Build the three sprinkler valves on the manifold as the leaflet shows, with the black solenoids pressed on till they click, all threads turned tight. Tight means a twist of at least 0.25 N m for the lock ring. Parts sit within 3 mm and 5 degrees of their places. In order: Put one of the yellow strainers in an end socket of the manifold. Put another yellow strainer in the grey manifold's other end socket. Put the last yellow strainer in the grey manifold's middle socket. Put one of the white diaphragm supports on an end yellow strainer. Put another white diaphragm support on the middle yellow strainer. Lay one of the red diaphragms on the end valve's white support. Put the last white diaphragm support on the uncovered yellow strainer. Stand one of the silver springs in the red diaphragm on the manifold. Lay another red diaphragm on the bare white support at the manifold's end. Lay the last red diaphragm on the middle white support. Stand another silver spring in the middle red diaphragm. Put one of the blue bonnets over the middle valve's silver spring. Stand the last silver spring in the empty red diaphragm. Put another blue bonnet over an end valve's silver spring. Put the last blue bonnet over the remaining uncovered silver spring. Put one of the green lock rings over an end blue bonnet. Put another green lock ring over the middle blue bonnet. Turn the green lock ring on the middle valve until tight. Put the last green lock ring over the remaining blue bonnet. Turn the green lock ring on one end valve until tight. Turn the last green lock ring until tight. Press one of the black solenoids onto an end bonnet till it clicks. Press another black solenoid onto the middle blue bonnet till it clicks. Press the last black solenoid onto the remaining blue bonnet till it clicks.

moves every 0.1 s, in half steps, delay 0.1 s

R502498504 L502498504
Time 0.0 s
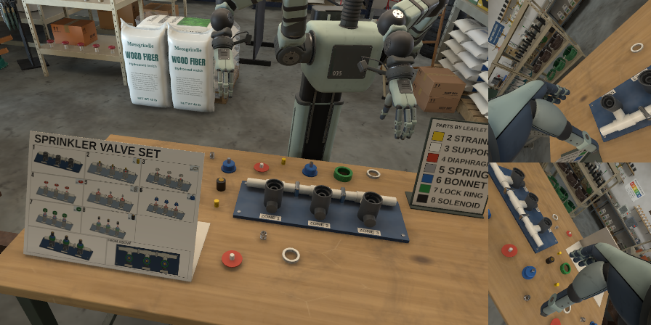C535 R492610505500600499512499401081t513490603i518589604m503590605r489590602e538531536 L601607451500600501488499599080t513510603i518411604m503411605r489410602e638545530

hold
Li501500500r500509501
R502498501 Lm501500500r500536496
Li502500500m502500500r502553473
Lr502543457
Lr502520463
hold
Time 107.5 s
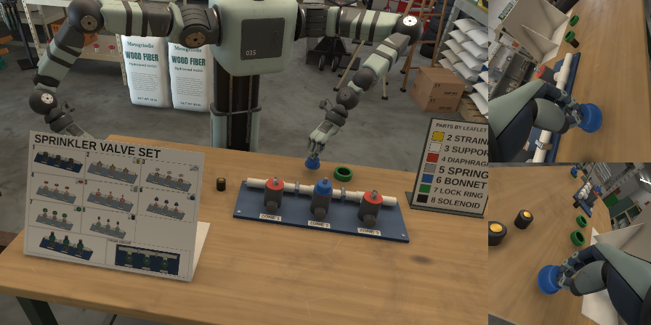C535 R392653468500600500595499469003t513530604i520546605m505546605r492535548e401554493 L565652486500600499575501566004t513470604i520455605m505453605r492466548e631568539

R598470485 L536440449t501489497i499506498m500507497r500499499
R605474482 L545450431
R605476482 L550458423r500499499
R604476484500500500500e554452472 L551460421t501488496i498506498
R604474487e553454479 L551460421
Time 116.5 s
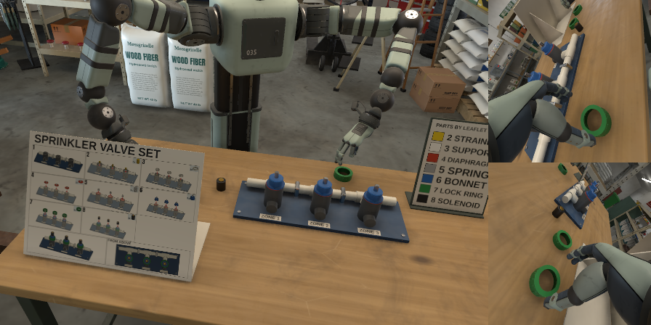C535 R435656451500600500595500469072t512497604i520582605m505581605r492534555e424546473 L590656485499600500575500566072t512503605i520419606m505419605r492466555e635567551

hold
L502500501
hold
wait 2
R499518502 L502520501e498518492
R499538502 L503544499
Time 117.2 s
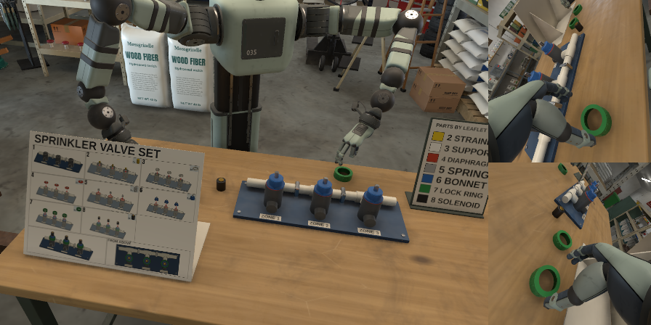C535 R436656451500600499595500469072t512497604i520582605m505581605r492534555e423548472 L590656485499600500575500566072t512503605i520419606m505419605r492466555e635569551

R500552500 L501558498
R500554500t500502500i500499500m500498500 L501558498t500499500m500502500
R499542502t500505500i500495500m500495500 L500546500t500495500i500504500m500505500
R498526503t500505500 L501530503t500492500i500507500
R500512504t500505500i500496500m500495500 L501514503t500496500i500504500m500505500
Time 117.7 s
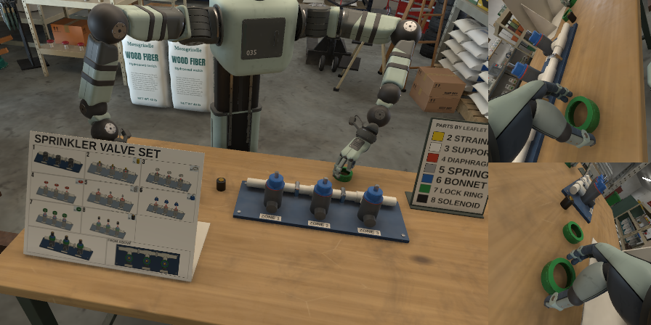C535 R435669450500600500595500469065t512501604i520578606m505578605r492534555e420558471 L591670484500600500575500566066t513500605i520421606m505422605r492466555e633575545

R501502503t500505500i500496500m500495500 Lt500496500i500503500m500505500
Ri500496500 Lt500497500i500503500
Rt500504500i500499500m500498500
Rt501512500i500495500m500495499r500500498 Lt500496500i500501500m500502500
Rt501520499i499492500m500491499 Lt501485499i500505500m500508499r500500498
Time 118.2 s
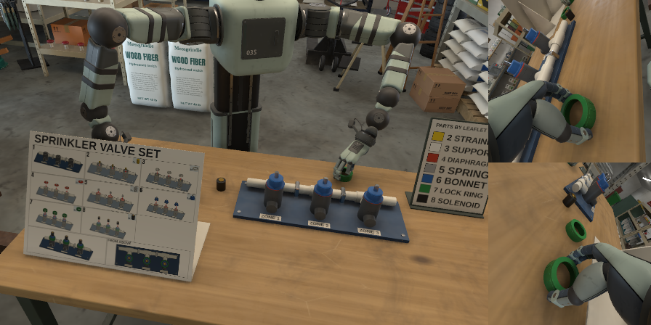C535 R435670450500600500595500469054t513507605i520574605m505573605r492534555e420559471 L591672484500600500575500566055t513495605i520426606m505427605r492466555e633575545

Rt501518498i499491500r500500498 Lt501475497i499510500m500513498
Rt500515498m500490499r500500498 Li499511500r500500497
Rt500512499i499493500m500492499r500500498 Lt500480498
Rt500509499i500495500m500494499r500500498 Lt500486499i499507500m500510499r500500498
Rt500507500i500497500m500496500r500500498 Lt500489499i500505499m500508499r500500498
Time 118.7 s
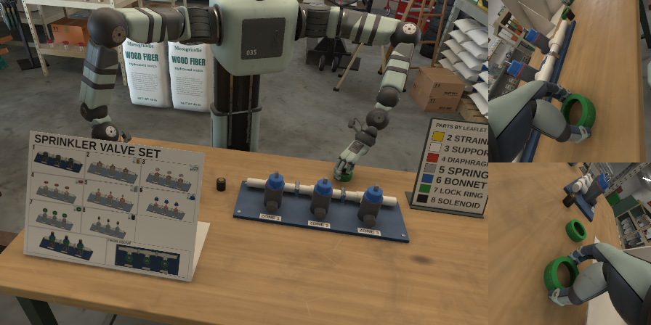C535 R435670450500600500595500469053t513507605i520573606m505573605r492534551e420559471 L591672484500600500575500566052t513493605i520428606m505428605r492466552e633575545

Rt500505500i500498500m500497500r500500498 Lt500491499i500504499m500506499r500500498
Rt500504500i499499500m500498500r500501498 Lt500492500i500503500r500500498
Rr500501499 Lt501494500i499502500m500505499r500500498
Rt500505500m500497500 Lt501495500i499501500m500504499r500499499
R503498502t500506500i500497500m500496500 Lt500496500i499500500m500503500
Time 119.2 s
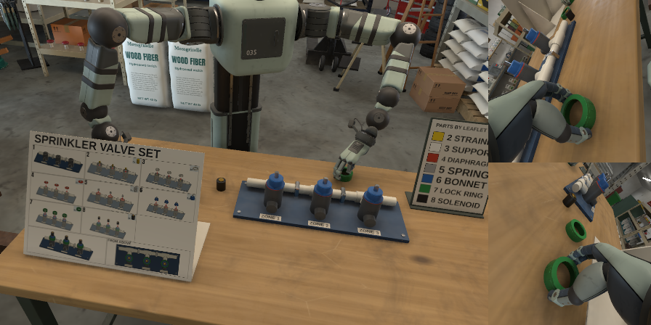C535 R435670450500600500595500469054t512506605i520573605m505573605r492535549e420559471 L591672484500600500575500566053t513494605i520428605m505428605r492466549e633575545

Rt500507500 Lr500499501
Li500501500r500500502
Lt500494500i500502500m501504499
Lt500493500m501505499
R499492502t500506500 L501490503r500500499
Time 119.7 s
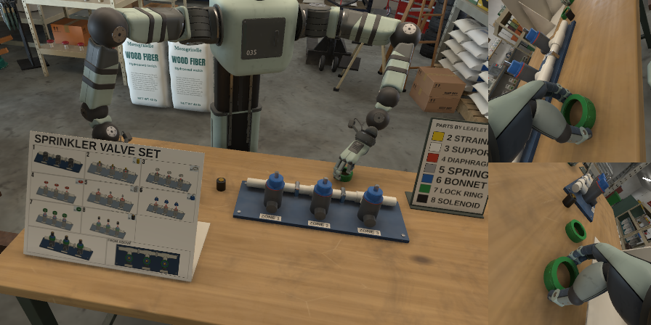C535 R436670450500600500595500469054t512507605i520573605m505573606r492535549e420559471 L591672484500600500575500566054t513494605i520427605m505428605r492465551e633575545

R499480502 L501478503m500504500
R509462501500496500500 L501456498t499494500
R521442501500490500500 L504432493
R546438498500486500500 L511420478t500495500
R576450495500484500500 L517422461
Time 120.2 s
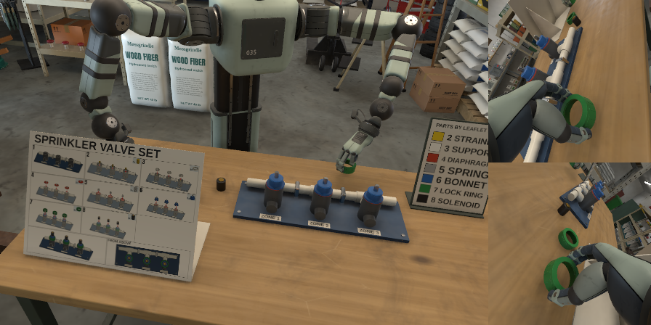C535 R441659450500600499597500475054t512507605i520573605m505573606r492535549e426549470 L592658482499600500575501566054t512494605i520427605m505428605r492465550e634568548

R594460492501482498500 L523430439e488472469
R600464491501482498500 L527438421e481478451
R601464492500482500500 L530444413e476478440
R600464493500482500500m501497499 L531446411e470478435
R599462492500482500500 L530444413499500497500r500500501e463478430
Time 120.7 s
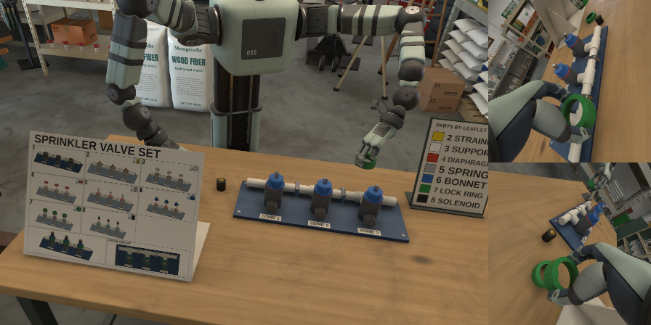C535 R467649447500600500600500492054t512506605i520573605m505573606r492535549e444538467 L599641460499600500575500566054t513494605i520427605m505428605r492465550e629561536

R599462492500482500500 L530444413e458484430
R599464495500482500500 L530446413
R600464493499482497500m500496500 L529450419
R599464492499482497500 L522458434
R599464492500482500500 L514470457
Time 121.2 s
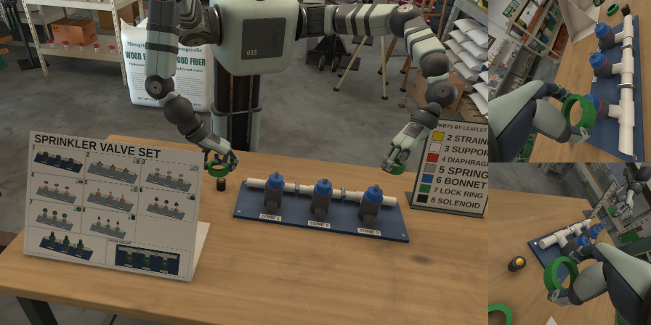C535 R495640445500600500600500509054t512506605i520573605m506573605r492535549e461531468 L607628437500600500575500566054t513494605i520427605m505428605r492465551e616558518

R600462493500482500500 L508482479
R600462493498482499500 L503492495
R599464492498482499500
R599464492500482500500
R599464492500482500500
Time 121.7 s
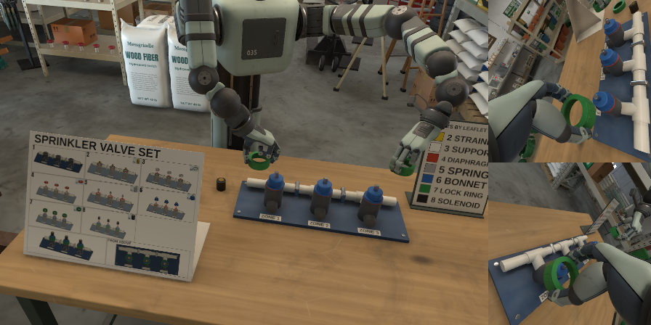C535 R523630443500600500597500526054t512506605i520573605m505573605r492535549e476530471 L608626434500600500575500566054t513494605i520427605m505428605r492465551e613558515

R599464492501482498500
R599464492499482497500
R599464492498482499500
R596466493500482500500 L498498503
R591472493500482500500
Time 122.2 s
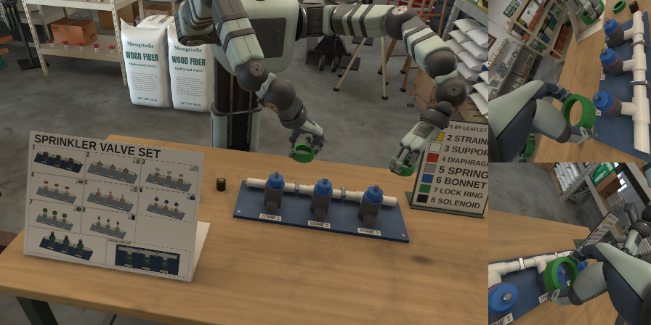C535 R550620440500600500591500542054t512506605i520573605m505573605r492535549e488536470 L608626434500600500575500566054t513494605i520427605m505428605r492465551e614558515

R576490495499482497500
R553518497499484497500
R529532499500488500500
R509530501500492500500
R501520503498494499500
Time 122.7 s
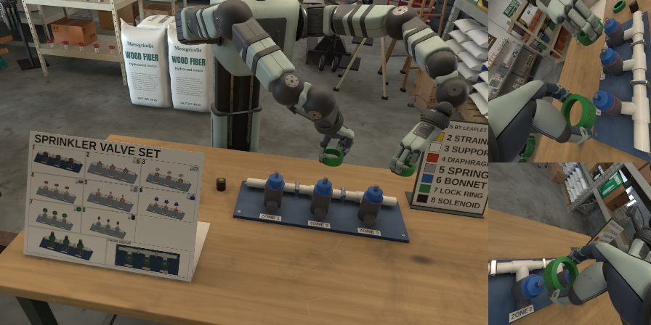C535 R564624439500600501584500554054t512506605i520573605m505573605r492535549e496551467 L609626434500600500575500566054t513494605i520427605m505428605r492465551e614558515

hold
R496500502
hold
hold
hold
hold
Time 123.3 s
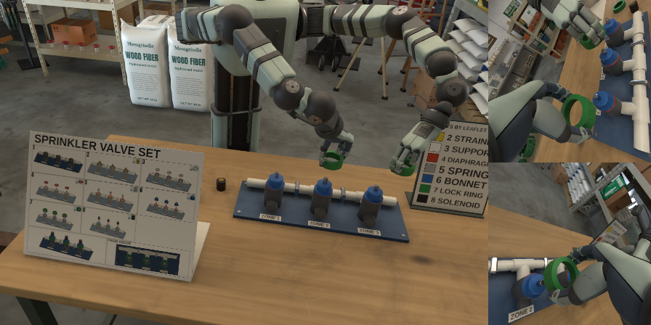C535 R564626439500600500583500555054t512506605i520573605m505573605r492535549e496552467 L609626434500600500575500566054t513494605i520427605m505428605r492465551e614558515

R493498503
L495498504
R493498503
L496498502
hold
R496500502
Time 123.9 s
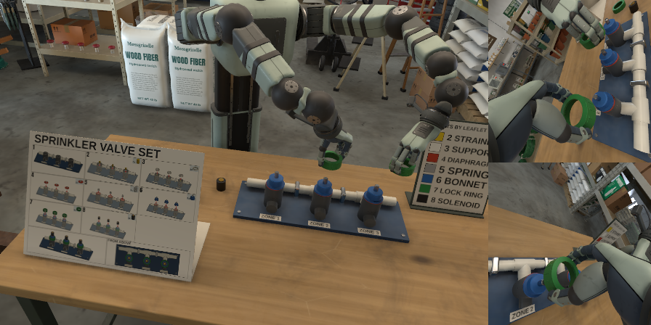C535 R563626439500600500583500555054t512506605i520573605m505573605r492535549e496552467 L608626434500600500575500566054t513494605i520427605m505428605r492465551e614558515

R497514501t501506500i499498500
R497530501
R497552501
R496570500
R494570501
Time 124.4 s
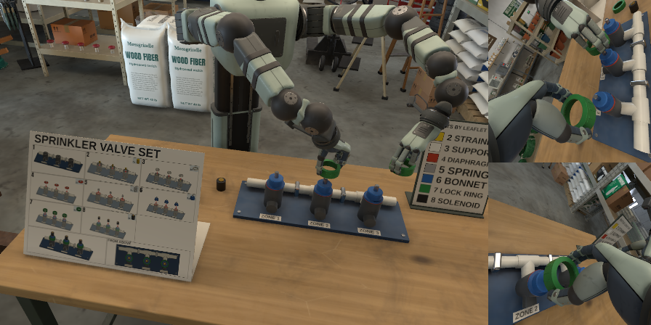C535 R563637438500600500583500555054t513506605i520573605m505573605r492535549e497560466 L608626434500600500575500566054t513494605i520427605m505428605r492465551e614558515

R496558502
R496542502
R495530504
R497520505
R498514503500504500500t500509500i500496500m500495499
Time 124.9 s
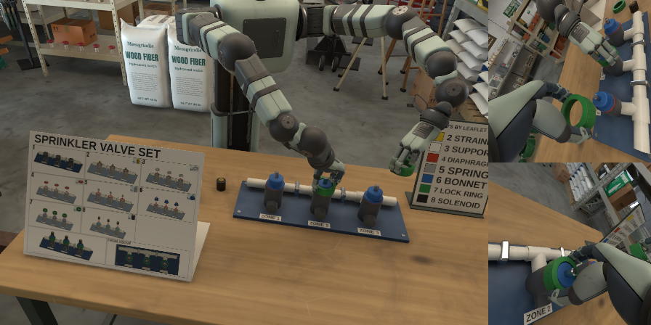C535 R563648438500600500584500555054t513506605i520573605m505573605r492535549e498569465 L608626434500600500575500566054t513494605i520427605m505428605r492465551e614558515

R498508503500534500500t500517499i499492500m500491499
R498502503498568499500t501526496i499487500m500487498
R496500502498588499500t501527496r500501499
R496500502500596500500t502526496i499488499r500501498
R497500501499600502500t503524496i499489499
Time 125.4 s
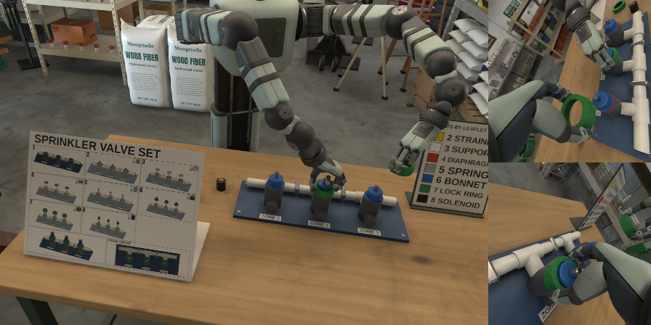C535 R563649438500600500600500497052t511508605i520572606m506572605r492536548e499552469 L608626434500600500575500566054t513494605i520427605m505428605r492465551e614558515

R497500501497602501500t503523497m499489498
R497500501497602501500t503521497i499490499m499490498e529476529
R499500502500602500500t502519498i499491500m500491499
R499498502498600499500t502517498i499492500m500492499
R500498500497598501500t502516499i499493500e541538518
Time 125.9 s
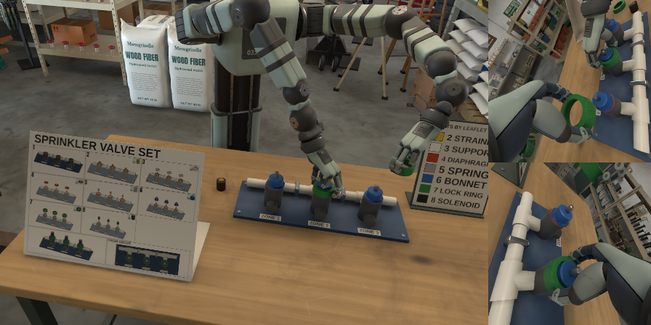C535 R563649438500600500555500417052t512507605i520572606m506572605r492536547e508546478 L608626434500600500575500566054t513494605i520427605m505428605r492465551e614558515

R502498501497596501500t502515499m500492499e528566501
R501498498498594499500t502516499e532590501
R500498500500578500500t502511500i500496500m500495500e537586513
R496498502500544500500t501502500i501500500m500499500
Rt501500500i500501500m500501500
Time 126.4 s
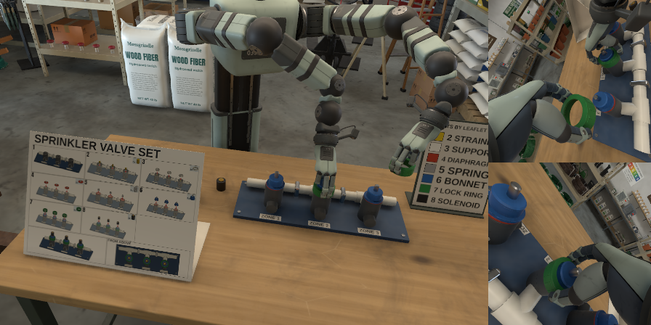C535 R563649438500600499488499401053t511506605i520572606m505572606r492536547e515563479 L608626434500600500575500566054t513494605i520427605m505428605r492465551e613558515

Rt501500500i500501500m500501500
R497500501502484501500t501500500i500501500m500501500e483502485
R497500501502444501500t501499500i500502500m500501500e446482455
R497500501501412498500t501496500i500504500m500504499
R496500500501400498500t501493500i500506500m500506500r500499503
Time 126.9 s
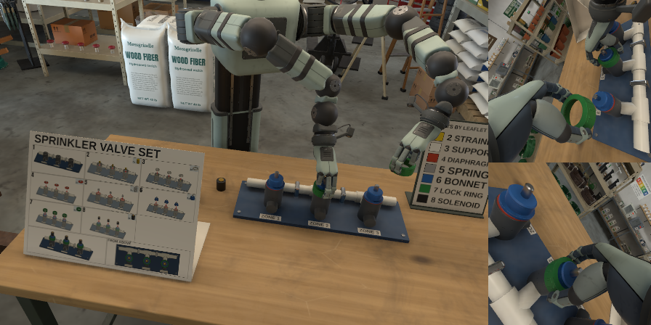C535 R563650438499600500524500403059t512503605i520575606m505574606r492536547e506558471 L609626434500600500575500566054t513494605i520427605m505428605r492465551e614558515

R494500501503398499500i500504500m500505500r500499504
R498498503503396499500t500498500r500499504
R498498503501396498500r500499504
R498498503502396497500r500499504
R497498501504396498500t500501500
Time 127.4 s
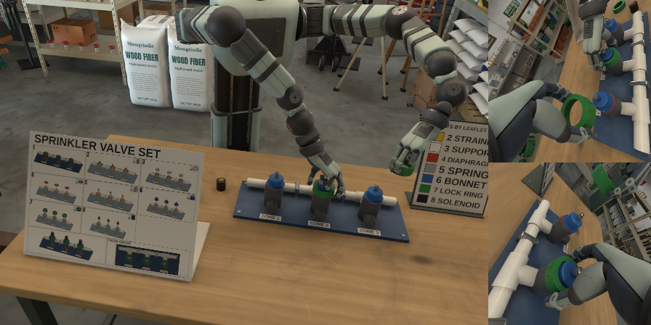C535 R563650439500600500593500463068t512499605i520579606m505579606r492534553e489554464 L608626434500600500575500566054t513494605i520427605m505428605r492465551e614558515

R497498501501394498500
R497498501501396498500r500500501
R499498502501400498500
R497498501501410498500t500502500i500499500m500498500
R495498504502434501500t500504500i500496500m500496500
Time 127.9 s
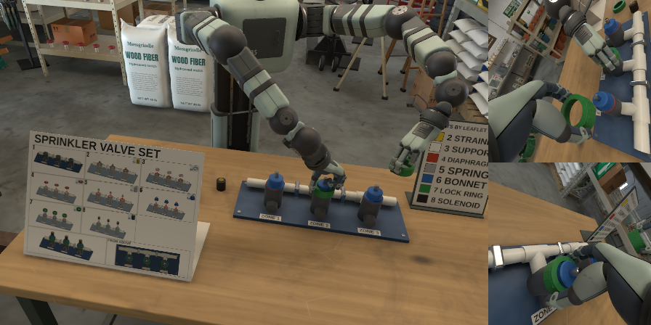C535 R563650438501600500585500553066t513500605i520579606m505579606r492534555e495568464 L608626434500600500575500566054t513494605i520427605m505428605r492465551e614558515

R495498504502458501500t500504500i500492500m500495500
R498498503500466500500t500504500i500497500m500495500e527552517
R498498503500468500500t500504500i500497500m500495500
R495498504500470500500t500504500i500502500m500496500
R494498506500474500500t500501500i500501500m500499500e547580550
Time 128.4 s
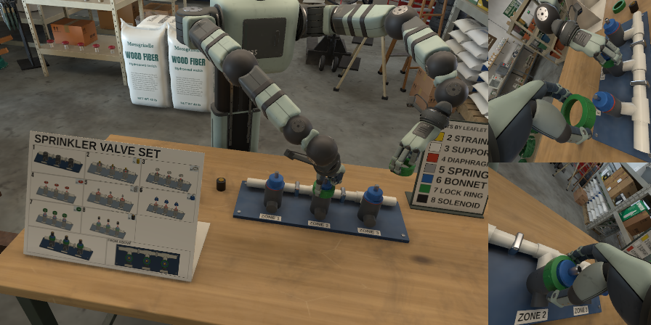C535 R563650438500600500561500579055t513505605i520574606m505572606r492534555e503582469 L608626434500600500575500566054t513494605i520427605m505428605r492465551e614558515

R495496509t500514500i499493500m500493499r500500499e537558539
Rt501527496i499486499m500486497r500500497
Rt502536492i499483498m500483496
Rt503534492i499486498m500485496
R493494507t503531493r500500498
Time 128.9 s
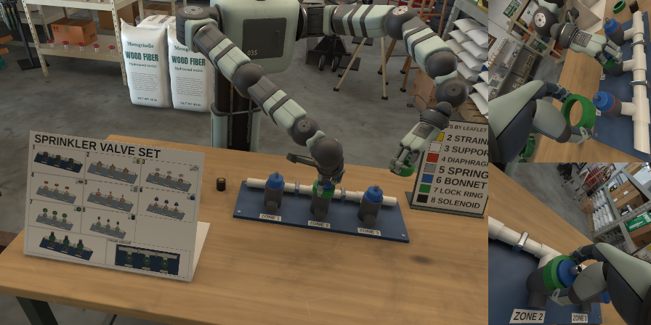C535 R563650438500600500556500583050t512508605i520572605m505570605r492534552e507589474 L608626434500600500575500566054t513494605i520427605m505428605r492465551e614558515

Rt502525495i499488499m500487497r500500498
R494496506500504500500t501518498i499492500m500491499r500500498e488480488
R492496505498510499500t501513499i499495500m500494499r500500498e470444465
R491494506498516499500t501510500i499497500m500495500r500500498
R491496506500520500500t501507500i500498500m500496500r500500498
R494496506500524500500t503506500i500499500m500497500r500501499
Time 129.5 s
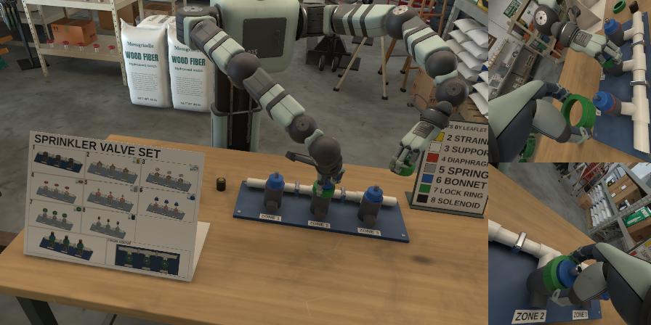C535 R563650438500600500563500578052t511506605i520572605m505571605r492534549e501577467 L608626434500600500575500566054t513494605i520427605m505428605r492465551e614557515

R494496506500540500500t504511500i500496500m500494499
R494496506500560500500t504517499i499493500m500492499
R494498506500578500500t504520498i499492500m500490498r500501499
R494498506500580500500
R494496506500550500500t505519498
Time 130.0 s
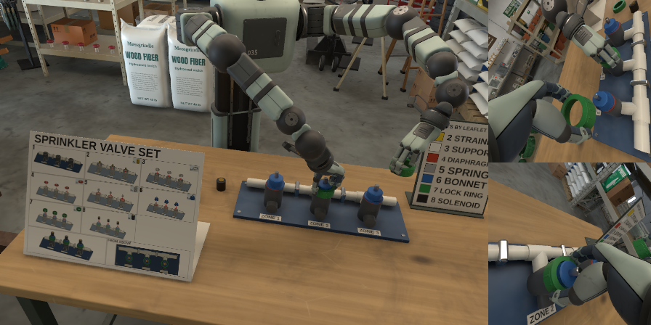C535 R563650438500600500593500536052t511507605i520572606m505571605r492536548e487565461 L608626434500600500575500566054t513494605i520427605m505428605r492465551e614557515

hold
R496496507500504500500t506516498m500490498
Rt506516499i500493500
Rt506515499m500491499
R496498507500508500500t506514499
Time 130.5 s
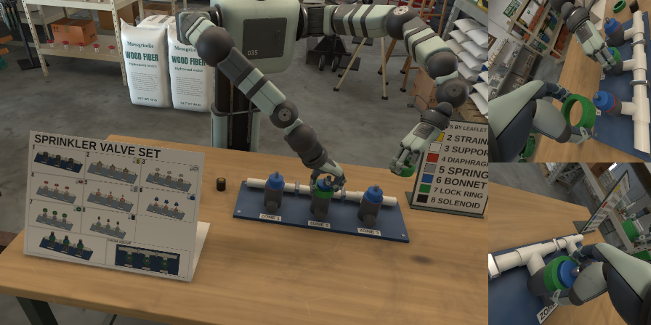C535 R563650438500600500598500522052t511507604i520572606m504571605r492536547e485563460 L609626434500600500575500566054t513494605i520427605m505428605r492465551e614557515

R498498508500546500500
R498498508502586501500e478496494
R498498508502602501500
R498498508499604502500
R499500506499604502500
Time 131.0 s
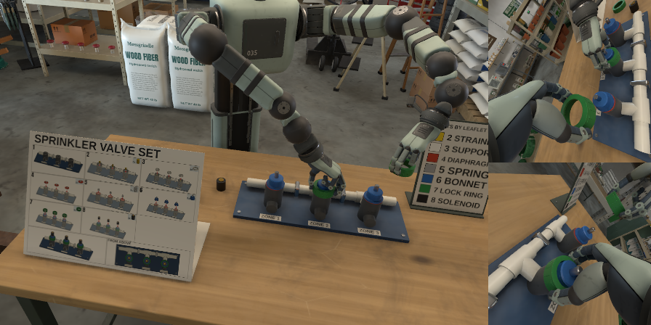C535 R563650438500600500592500461052t512507605i520572606m504571606r492536547e483561460 L608626434500600500575500566054t513494605i520427605m505428605r492465551e614557515

R500498507499604502500t504515499m501491498
R500498507499606502500e586532532
R501498506498606499500
R502498504498606499500t502516498i499492499m500491498
R502496504499596502500t502512499i499494500m500493499e607536577
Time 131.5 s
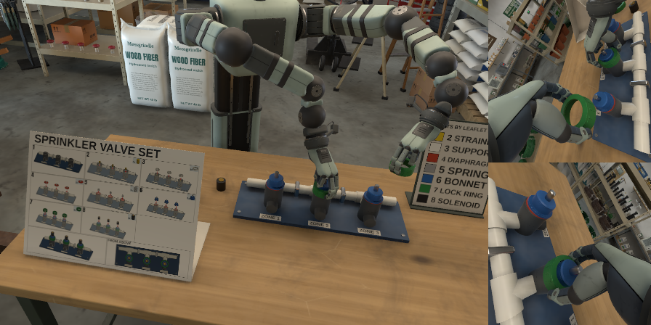C535 R562650438500600500520500402052t513507605i520572606m505571605r492536547e504568469 L608626434500600500575500566054t513494605i520427605m505428605r492465551e614558515

R502496504500558500500t501504500i500499500m500499500
Rt501500500i500501500m500501500
Ri500501500m500501500
R499496502500492500500t502499500i500501500
R499498502500454500500i500502500m500501500
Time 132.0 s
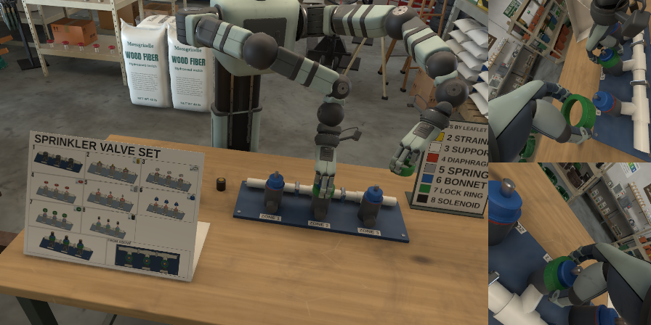C535 R563650438500600500486500401055t512505604i520574606m504573606r492536547e512570475 L608626434500600500575500566054t513494605i520427605m505428605r492465551e614558515

R497500501500416500500t501497500i500504500m500503500
R493500503503398499500t500494500i500506500m501507500r500499503e398464437
R493500503503392499500i500504500r500499504
R494500501501390498500m501503500r500499505
R496500502502392497500t500499500r500499505
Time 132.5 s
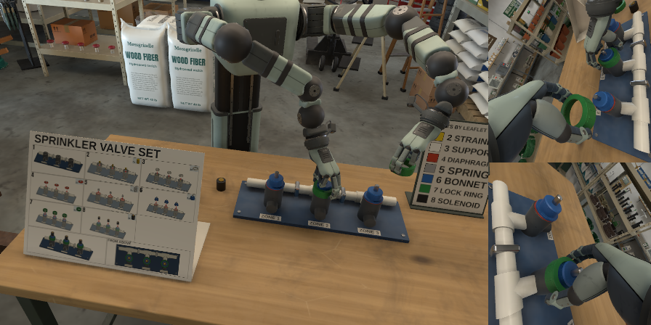C535 R563650439499600500564500423067t513500605i520579606m505580606r492535551e489560462 L608626434500600500575500566054t513494605i520427605m505428605r492465551e614558515

R499498502504392498500
R500498500501392498500e484518492
R500498500501390498500r500500501
R498500499503392499500t500502500i500499500
R498498499501400498500t500505500i500496500m500496500
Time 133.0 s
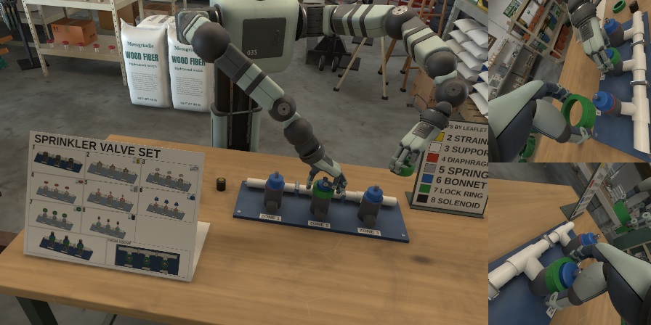C535 R563650439500600500599500514068t513499605i520579606m506580606r492534555e487564461 L608626434500600500575500566054t513494605i520427605m505428605r492465551e614558515

R496498502501410498500i500493500m500492500
R498496503503434499500t500505500i500496500m500496500
R497498505502468501500t499505500i500496500m500496500
R495498504500492500500t499501500i500501500m500499499
R495498504t500509500i500496500m500495499r500500499
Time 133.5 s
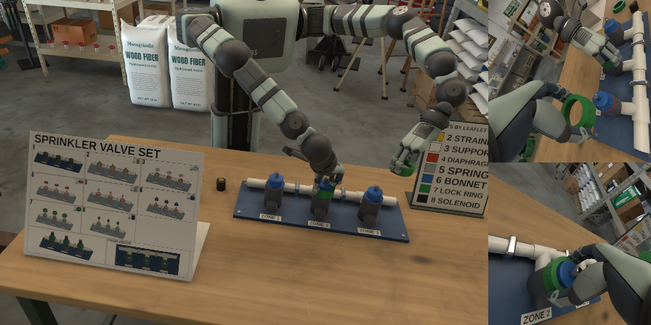C535 R563650438500600500574500567056t513505605i520573606m506573606r492534555e497572464 L609626434500600500575500566054t513494605i520427605m505428605r492465551e614558515

Rt501523498i500490500m500489498r500500498
Rt502535493i499483498m499483496
Rr500500498
Rt502532493i499484498r500500498
R497498505t502528495i499487499m500486498r500500498
Rt502523496i499489499m500489498r500500498
Rt502519498i499491500m500491499r500500498
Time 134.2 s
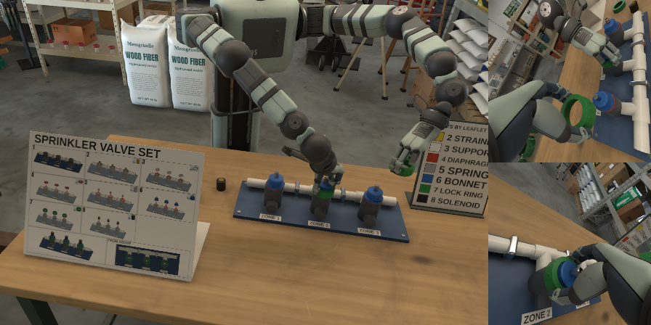C535 R563650438500600500575500566052t512507605i520571605m505571605r492534551e496572464 L608626434500600500575500566054t513494605i520427605m505428605r492465551e614558515

R497498505t502516499i499493500m500492499r500500498
Rt501512499i500495499m501494499r500500498
R497498505500506500500t501511500i500496500m501495500r500500498
R497498505500538500500t502515499i500494500m500493499r500501498
R497498505500572500500t503516499
R495500504500592500500t503519498i499493500m500493499
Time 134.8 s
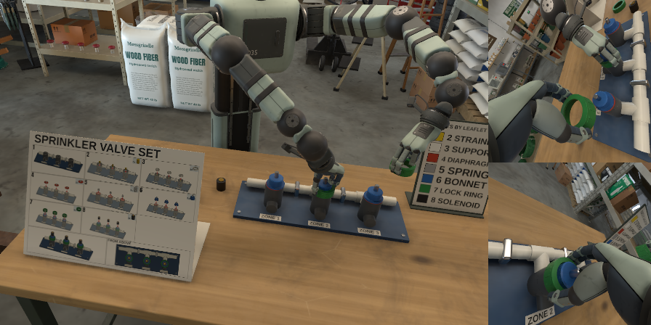C535 R563650439500600500590500544053t511505605i520571606m505571605r492535548e490566462 L608626434500600500575500566054t513494605i520427605m505428605r492465551e614558515

R495500504499604502500t504520498m500492499r499501499e448472485
R497500505499608502500
R497500505497608501500t504518498
R497500505497610501500e520502505
R497500505499610502500t504516499
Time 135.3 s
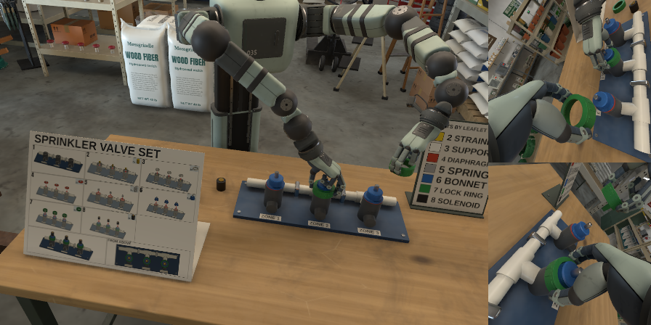C535 R563650438500600500585500448052t512507604i520572606m505572605r491536547e484560460 L608626434500600500575500566054t513494605i520427605m505428605r492465551e614558515

R498500503499610502500
R498500503499610502500
R500498504497608501500
R498498503499606502500
R498498503499582502500t501508500i499495500m500495500
